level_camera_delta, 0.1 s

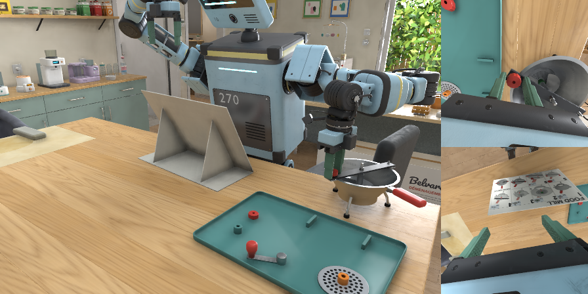R -189 56 1186, 0 100 0, 80 0 -60, 110. L 304 375 825, 0 100 1, 75 -1 66, 35. Base. Camera 498, 0 35 94, 100 0 0

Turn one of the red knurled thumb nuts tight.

R500500500 L500500500500447499500 B500500500
